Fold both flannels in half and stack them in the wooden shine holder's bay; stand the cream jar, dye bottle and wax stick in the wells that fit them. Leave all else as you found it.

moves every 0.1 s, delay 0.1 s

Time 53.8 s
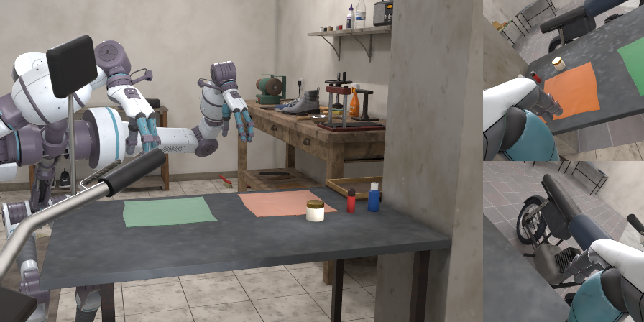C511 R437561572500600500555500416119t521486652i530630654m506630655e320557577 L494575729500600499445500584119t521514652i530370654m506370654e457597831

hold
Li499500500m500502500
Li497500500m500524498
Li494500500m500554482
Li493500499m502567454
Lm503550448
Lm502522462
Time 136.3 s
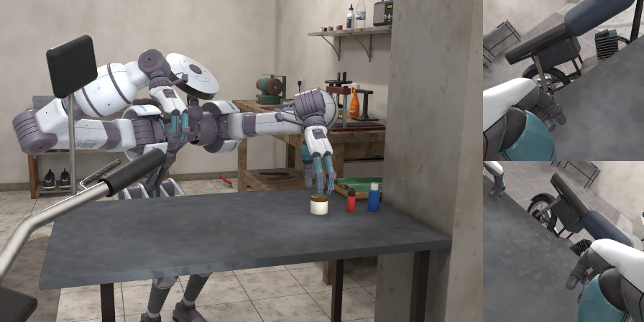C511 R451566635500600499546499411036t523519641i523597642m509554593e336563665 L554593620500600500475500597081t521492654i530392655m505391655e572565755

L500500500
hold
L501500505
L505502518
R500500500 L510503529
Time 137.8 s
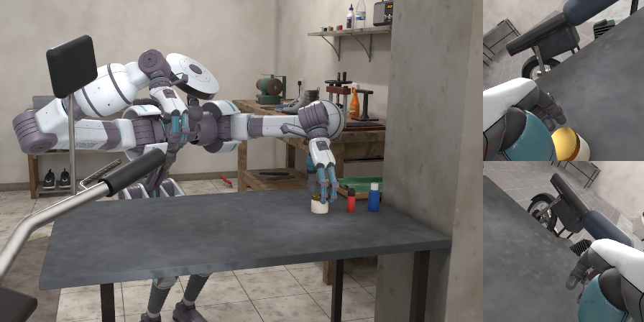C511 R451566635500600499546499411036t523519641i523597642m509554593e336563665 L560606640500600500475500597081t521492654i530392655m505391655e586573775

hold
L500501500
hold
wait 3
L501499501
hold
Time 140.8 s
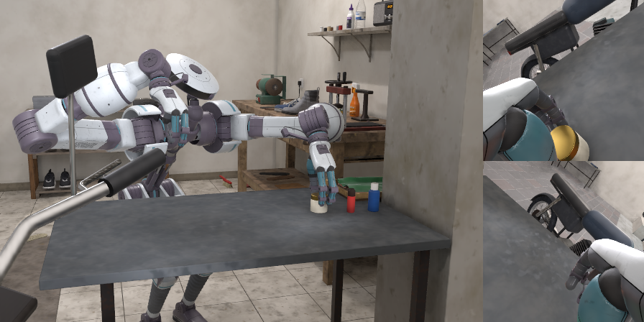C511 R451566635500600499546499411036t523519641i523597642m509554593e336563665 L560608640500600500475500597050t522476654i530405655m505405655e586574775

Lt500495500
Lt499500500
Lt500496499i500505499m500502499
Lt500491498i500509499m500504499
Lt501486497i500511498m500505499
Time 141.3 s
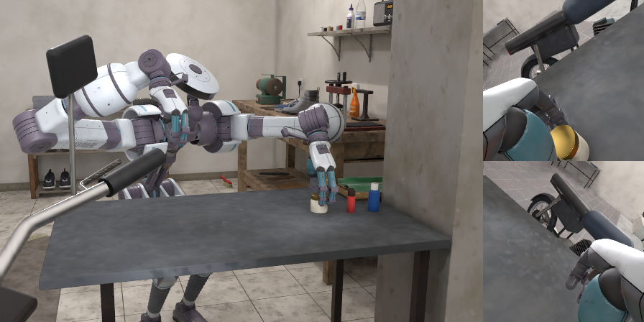C511 R451566635500600499546499411036t523519641i523597642m509554593e336563665 L560608640500600500475500597046t522472653i530406655m505406654e586574775

hold
L500497500t501487497i499511498m500504499
L500492500
L500483500e499489500
L500475500e498485499
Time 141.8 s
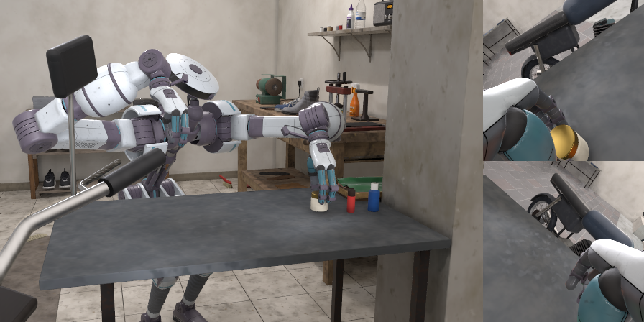C511 R451566635500600499546499411036t523519641i523597642m509554593e336563665 L560606640500600500475500597042t521470653i530407655m505409654e586574775

L500466500e497484498
L500462500e496482497
L500459500e495479497
L499460500e494479496
L499469500
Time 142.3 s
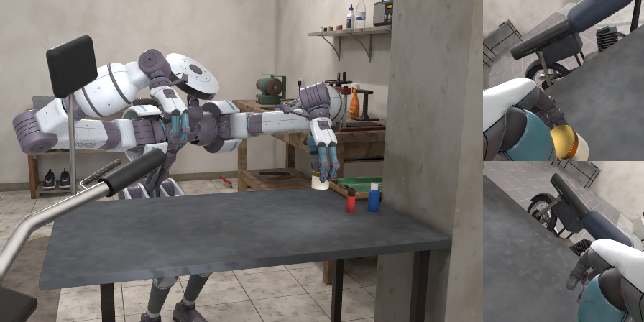C511 R451566635500600499546499411036t523519641i523597642m509554593e336563665 L561588640500600500475500597042t521470653i530407655m505409654e584565774

L500486500
hold
hold
L502499504
L508499522500498500500
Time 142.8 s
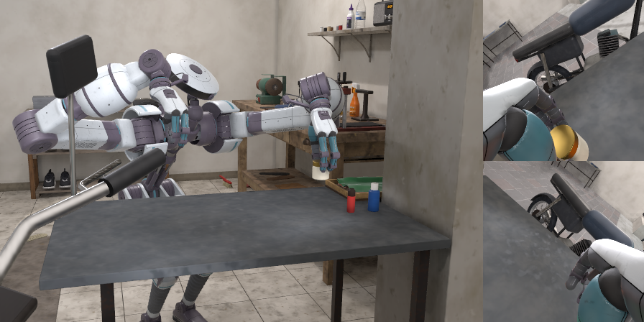C511 R451566635500600499546500411036t523519641i523597642m509554593e336563665 L561582640500600500475500597042t521470653i530407655m505409654e583561773

L515499543500495500500
L519499554500494500500e523502549
L520499555500495501500t502487498e521501551
L520500554500495501500e518502550
L522500553501494500500e515502549
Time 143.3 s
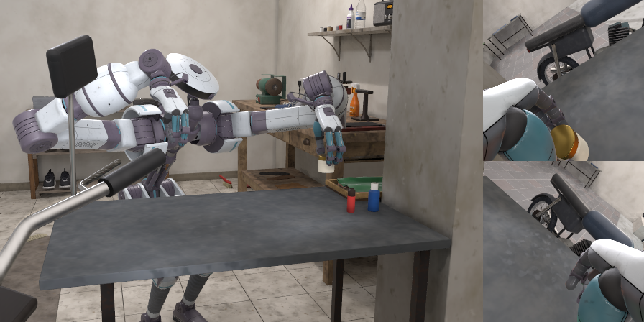C511 R451566635500600499546499411036t523519641i523597642m509554593e336563665 L569582664500600499467501594042t521470653i530407655m505410654e592562792

L526500550501493500500e512502547
L532499547501493501500e510504547
L539500541501493501500e507504540
L545500535501492500500e505504536
L549500527501492500500e503503528
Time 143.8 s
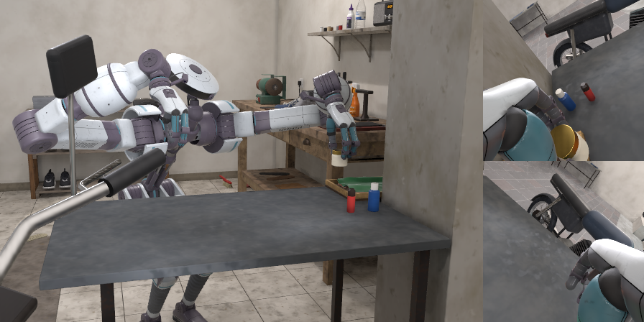C511 R451566635500600499546499411036t523519641i523597642m509554593e336563665 L586582688500600499455501589042t522470653i530407655m505410654e598564817

L552499521501492500500e502504523
L554499517501492500500e501502516
L555499515500491500500e501502512
Re500500500 L555500514500491500500e500500511
L554500514500492499500
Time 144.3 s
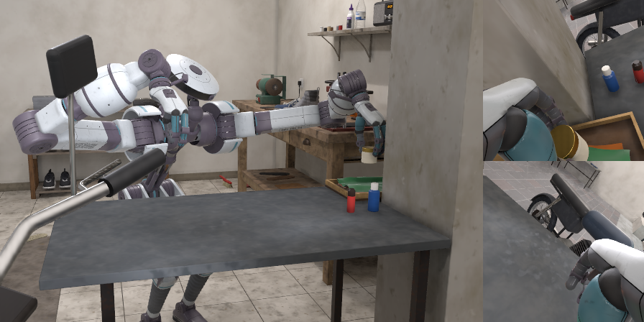C511 R451566635500600499546499411036t523519641i523597642m509554593e336563665 L614582699499600499442500581042t522470653i530407655m505410654e599566829

L554498515500492499500
L555501516500492499500
L556501514500492499500e500500502
L555501513500491499500e500498498
L555499514500491499500e500496494
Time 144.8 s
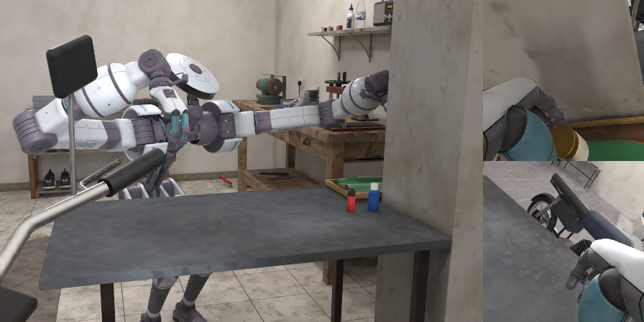C511 R451566635500600499546499411036t523519641i523597642m509554593e336563665 L643582707499600500430499572042t522470653i530407655m505410654e599567831

L554499514500492499500
L555498514500492498500
L555500514500491498500
L555500512500491499500e498495482
L555501510500492499500e497493476
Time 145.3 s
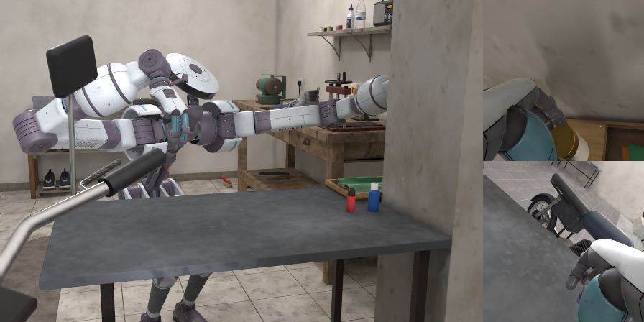C511 R451566635500600499546499411036t523519641i523597642m509554593e336563665 L676582715498600500419499559042t522470653i530407655m505410654e599565824

L553505501e495494465
L551511492500498498500e492496451
L544519488e489498451
L534525490
L520526495
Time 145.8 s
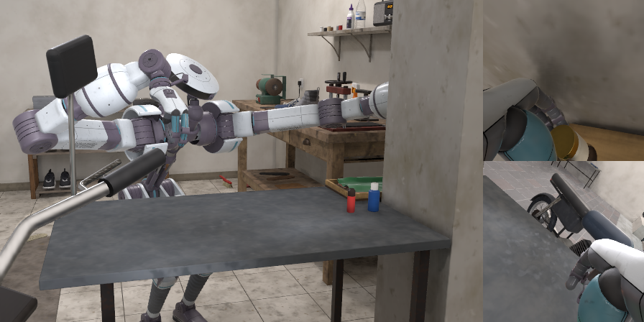C511 R451566635500600499546500411036t523519641i523597642m509554593e336563665 L700590713498600500417499555042t522470653i530407655m505410654e595563800

L508523497
L501515499
L500506499
hold
hold
